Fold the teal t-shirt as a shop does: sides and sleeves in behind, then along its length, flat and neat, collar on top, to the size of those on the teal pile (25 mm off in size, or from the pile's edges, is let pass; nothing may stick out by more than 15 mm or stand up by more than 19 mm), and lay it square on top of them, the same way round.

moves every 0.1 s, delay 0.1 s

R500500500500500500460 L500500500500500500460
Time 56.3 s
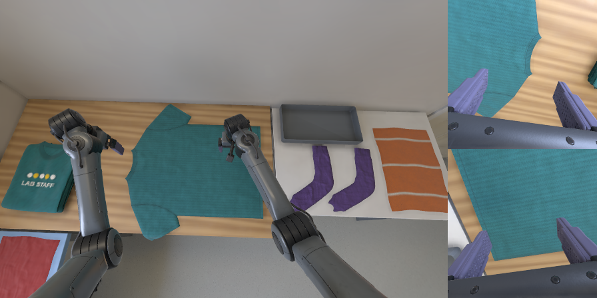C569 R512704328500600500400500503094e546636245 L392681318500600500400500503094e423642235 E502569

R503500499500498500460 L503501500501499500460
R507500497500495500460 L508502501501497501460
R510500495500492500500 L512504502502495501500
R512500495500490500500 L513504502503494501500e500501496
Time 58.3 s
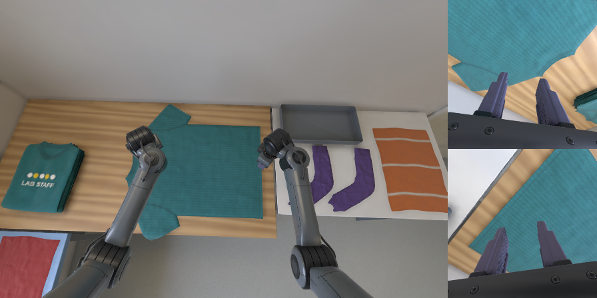C569 R547703313500600500444500417042e559646226 L432695323480596520418494443041e428645230 E502569

R518499492500484500500 L521506503504490501500
R518500491500485500500 L522506502504490502500
R518500492500485500500 L521507502504491502500
R517499493500486500500 L519506503504491502500
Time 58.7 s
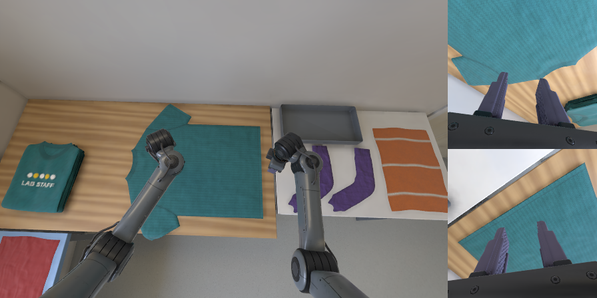C569 R555703309500600500465500406042e559646224 L441697324474594523427496431041e430644234 E502569

R516499493500487499500 L518506502504492501500
R515500493500487500500 L517505502503493501500
R514500494500488500500 L516505501502493502500
R512499495500490500500 L515504503503493502500
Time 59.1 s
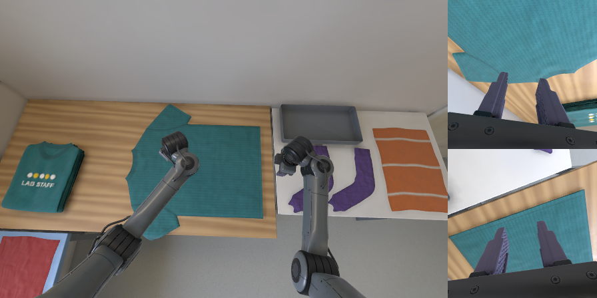C569 R562702306500600500484500401042e559647222 L448700325469592524436498423041e435643238 E502569

R512499495500491500500 L514504502503494501500
R510500494500492500500 L512504501502495501500
R507500496500494500500 L507502501501497501500
L503500500501498500500
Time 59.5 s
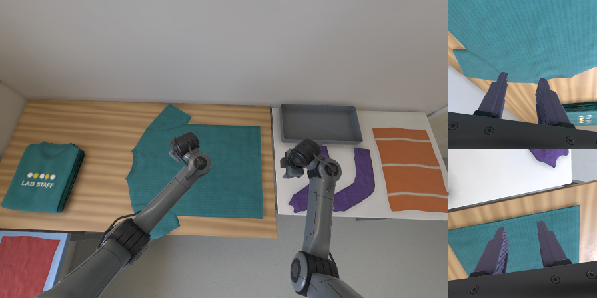C569 R566702304500600500496500400042e558647221 L453701326465591524442499418041e440642241 E502569

L500500500
hold
L500500500
B503501500
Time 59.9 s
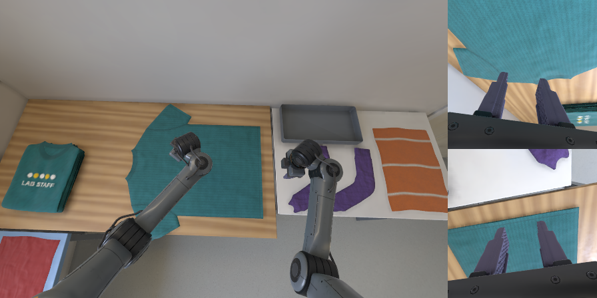C569 R566702304500600500497500400042e558647221 L453701326465591524443500418041e440642241 E502569

B512503500
B524505500
B535507500
B544510500
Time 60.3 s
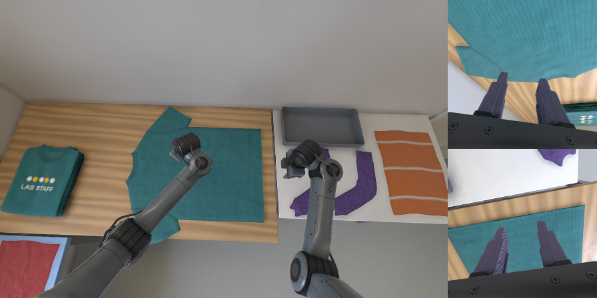C569 R566702304500600500497500400042e559647221 L453701326465591524443500418041e440642241 E502569

R500500501 B552512501
B558513501
B562513500
B563514500
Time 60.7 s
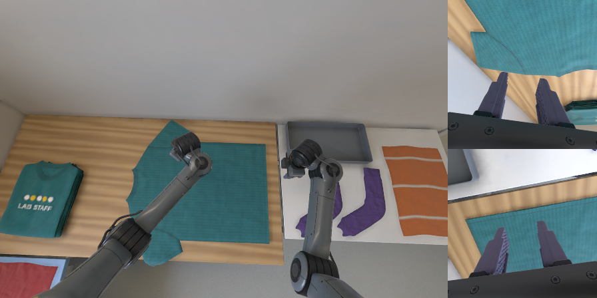C569 R566702304500600500497500400042e559647221 L453701326465590524443500418041e440642241 E502569

B562514500
B558513500
B552511500
B545510501
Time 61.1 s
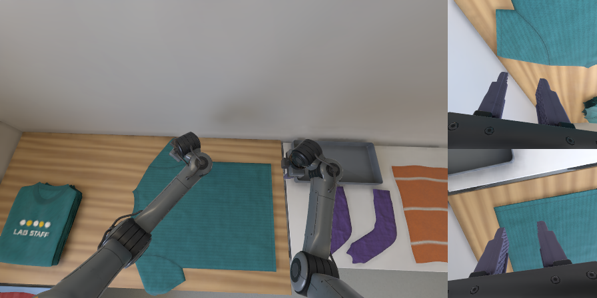C569 R566702304500600500497500400042e559647218 L453701326465590524443500418041e441642238 E502569

B536508501
B525506500
B513503500
hold
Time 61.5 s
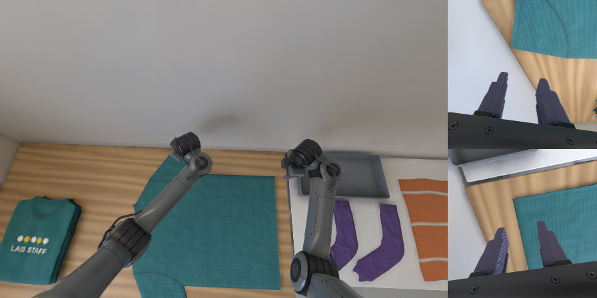C569 R566702304500600500497500400042e559647221 L453701326465591524443500418041e440642241 E502569

hold
hold
hold
hold
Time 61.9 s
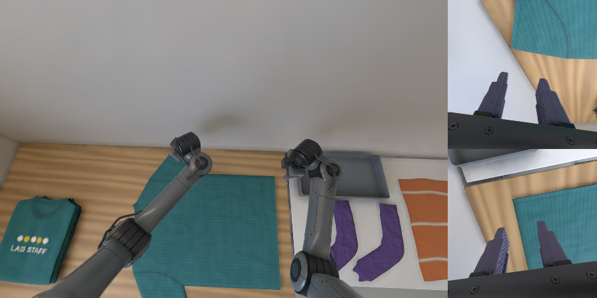C569 R566702304500600500497500400042e559647221 L453701326465591524443500418041e440642241 E502569

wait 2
R500503500e500503500 L500503500e500503500
R500509500e500509500 L500509500e500509500
R500516500e499516500 L500516500e500516500
R500521500e501520500 L500521500e501520499
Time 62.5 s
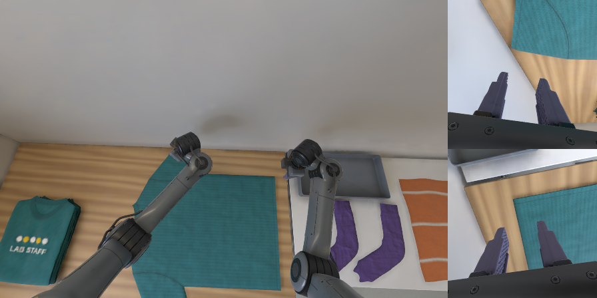C569 R566703304500600500497500400042e559648221 L453702326465591524443500418041e440643241 E502569

R500525500e505521499 L500525500e503522497
R500525500e505521499 L500525500e503521497
R500522499e501520500 L500522499e501521499
R499519500e499520500 L500520500e500520500
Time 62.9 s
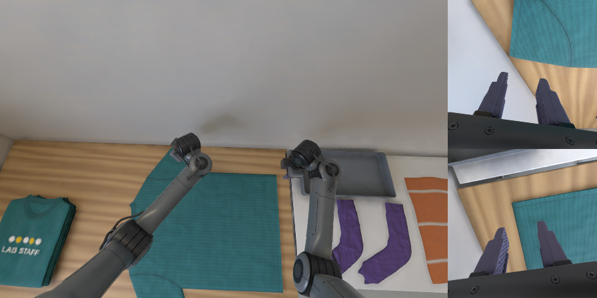C569 R567704304500600500497500400042e560647221 L454703326465591524443500418041e441642240 E502569

R500519501e499520500 L500520500e500520500
R500520500e499520500 L500520500e499520500
R500519500e499520500 L500519500e499520501
R500520500e500520500 L499519500e500520500
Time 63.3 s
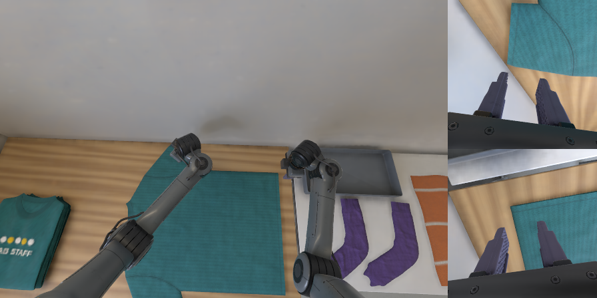C569 R566704304500600500497500400042e560648221 L454703326465591524443500418041e441643240 E502569

R500520500e500520500 L500519500e500520500
R500519500e499520500 L501520500e499520500
R500519500e499520500 L500519500e499520501
R500517500e496520501 L499516500e497519502
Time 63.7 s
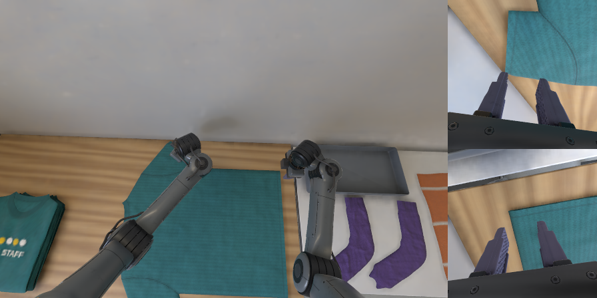C569 R566704304500600500497500400042e560647221 L454703326465591524443500418041e441642240 E502569

R500511500e494516501 L500511500e496515504
hold
hold
hold
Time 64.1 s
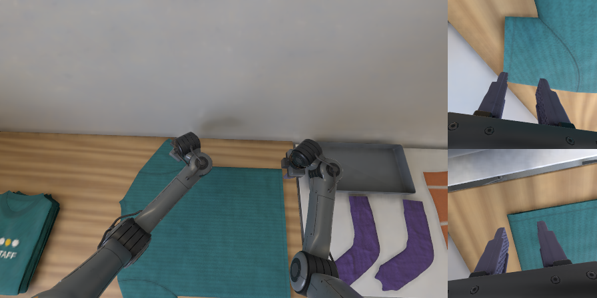C569 R566702304500600500497500400042e558647221 L453701326465590524443500418041e440642241 E502569

hold
hold
R500502500 L498501501500503500500
R500503500 L497502503500507500500
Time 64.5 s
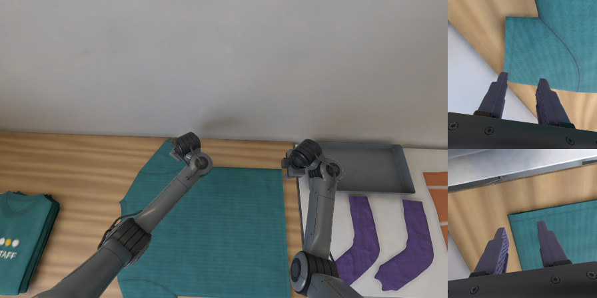C569 R566702304500600500497500400042e559647221 L453701326465591525443500418041e440642240 E502569

R499503500 L496504503500509500500
R499504500 L496504503500510500500
R499504500 L496504504500511500500
R499504500 L496504504500512500500
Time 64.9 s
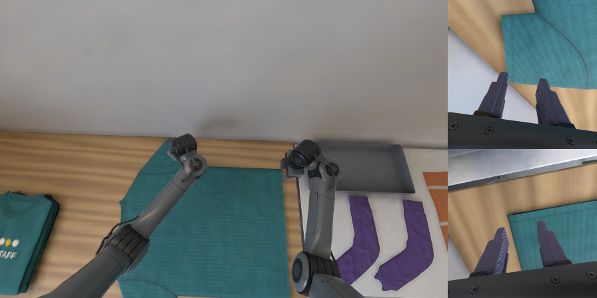C569 R566704304500600500497500400042e560647221 L452703327469591529432500427041e439644235 E502569

R499505500 L495504504500513500500
R499505500 L495505505501514500500
R499505501 L495506505501515500500
R499506501 L495505505500515500500
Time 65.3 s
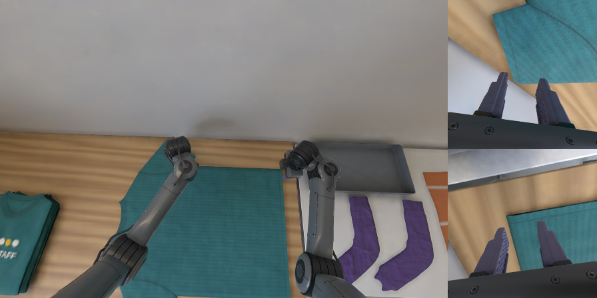C569 R566706304500600500497500400042e563647221 L450705329476590535418500443041e438646228 E502569

R498506501 L494505505500516500500
R499505500 L494505505500517500500
R499506500 L494506505500517500500
R498507500 L494506506500517500500
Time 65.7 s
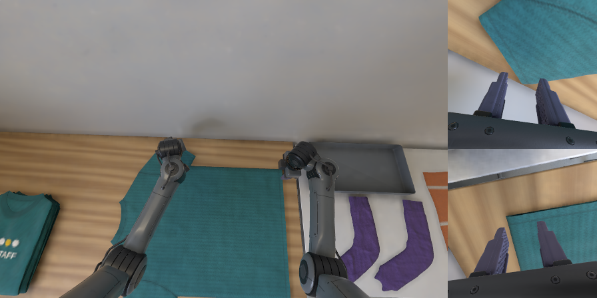C569 R565708305500600500497500400042e564647221 L447707331483591539408500462041e438647224 E502569

R499506501 L494506506500517499500
R499506501 L494506505500518499500
R499506501 L494506505500518500500
R498506500 L494506505500517500500
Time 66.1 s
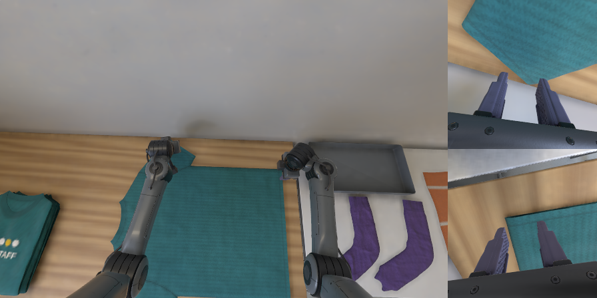C569 R565711305500600500497500400042e568647221 L444710334496591542400500491041e440648222 E502569

R498506500 L494505505500517500500
R499506500 L495505504501517500500
R499506501 L495506504500516500500
R499505501 L495505503500515500500
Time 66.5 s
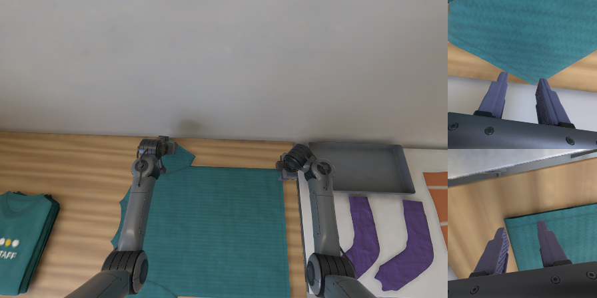C569 R564714305500600500497500400042e569647221 L442712336506590542401500514041e439647224 E502569

R499505501 L495504504500515499500
R499505500 L495505503500514499500
R499505500 L495504504500513500500
R499504500 L495504503500512500500
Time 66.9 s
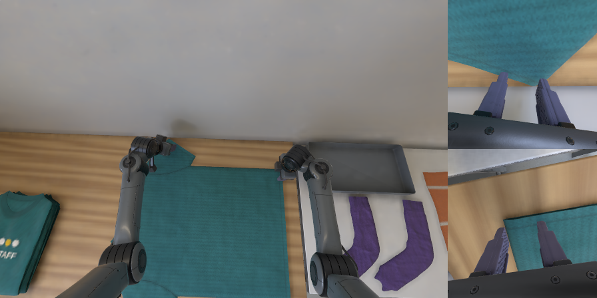C569 R564716305500600500497500400042e571646222 L440714338516590540407500536041e438646228 E502569

R499504501 L495504503500511500500
R499503501 L496504502500511500500
R499503500 L497503502500509500500
R499503500 L497502502500507500500
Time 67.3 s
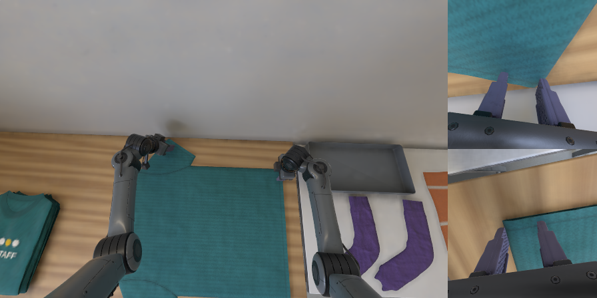C569 R563718305500600500497500400042e572646222 L438716339523590536416500554041e434644235 E502569

L498501501500505500500
hold
hold
hold
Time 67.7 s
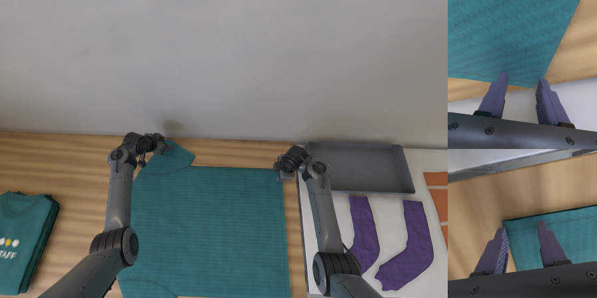C569 R563718305500600500497500400042e573646222 L437717339525590535419500558041e433643236 E502569

hold
R500504500 L499504500
R500507500 L497508500
R501508500 L496509500
R500507500 L496507500
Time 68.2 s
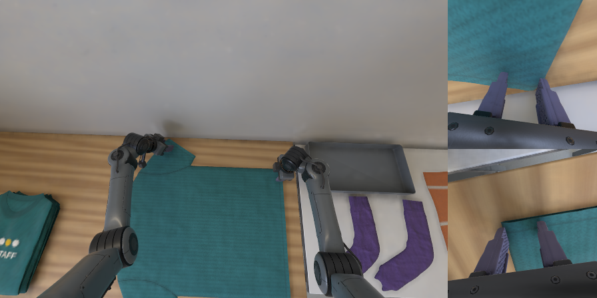C569 R563720305500600500497500400042e574646223 L436719339525590534419500559041e432643237 E502569

R500505500 L498504500
hold
R500502499500500500497
R500502499500500500496
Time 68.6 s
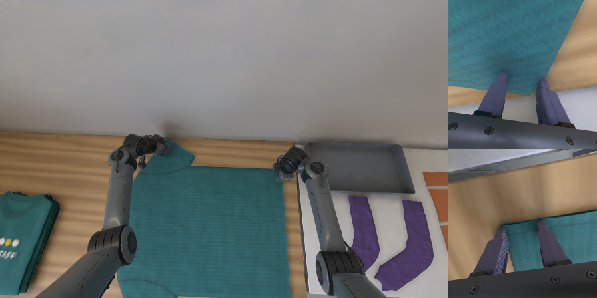C569 R563722305500600500497500400042e575646223 L436720339525590535419500558042e431643237 E502569

R500502500500500500490
hold
R500502499500501500507
hold
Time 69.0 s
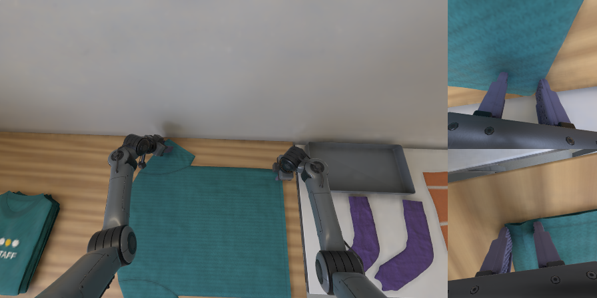C569 R563722306500600500496500400033e574646224 L436720339525590535419500558042e431643237 E502569

hold
hold
hold
hold
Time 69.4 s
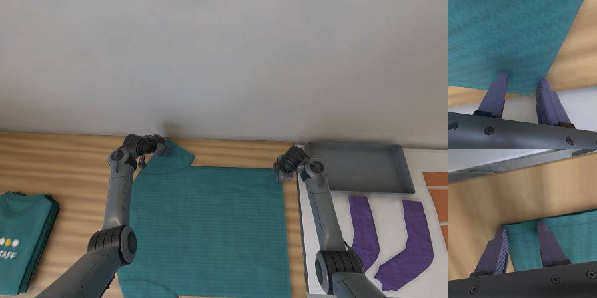C569 R563722306500600500496500400042e574646223 L436720339525590535419500558042e431643237 E502569

R500503498 L499502500
hold
R500504498 L500503499
L500503499
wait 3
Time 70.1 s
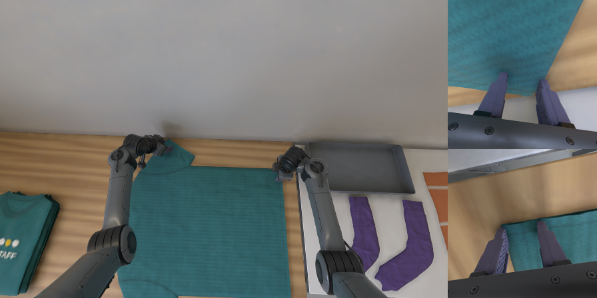C569 R563722306500600499496499400042e574646224 L436721339525590535419500558042e431643238 E502569

R500505498 L500504499
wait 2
R500504496501500500490 L502503498500500501490
R500503494 L503502497
R500503494 L503502497
hold
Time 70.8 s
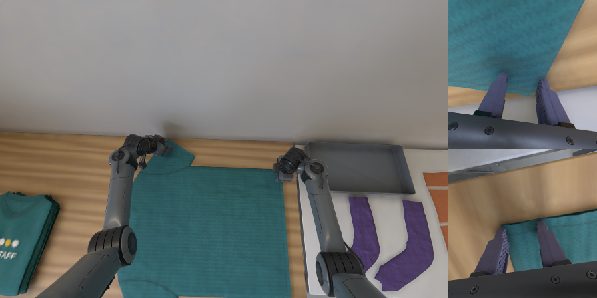C569 R563722305500600500496500400035e575646223 L436720339525591535419500558041e432643237 E502569

hold
hold
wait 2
R500503496500500500490 L502502497500500500490
R499503494500500500490 L503502496500500500490
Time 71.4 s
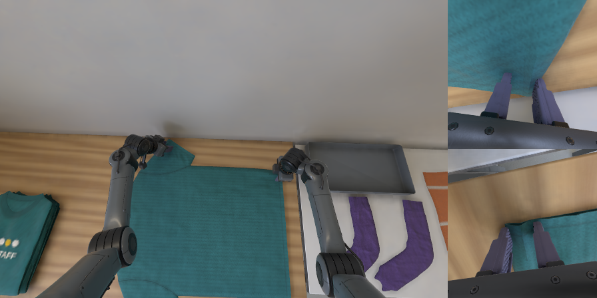C569 R563722305500600500496500400032e575646222 L437720339525591535419500558026e432643236 E502569

R500503494500500500490
R500503496
L501502498
hold
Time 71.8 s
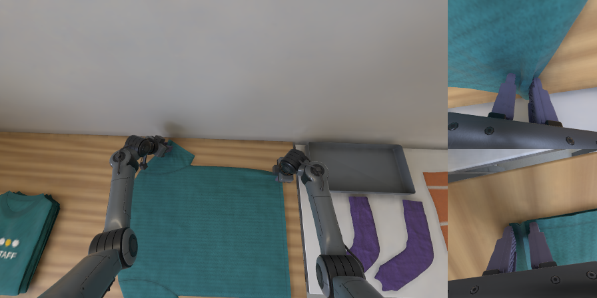C569 R563722304500600500496500400022e575646221 L437720338525590535419500558022e432644236 E502569

L501502498499500500503
L501502498499500500503
L501502499500500500497
hold
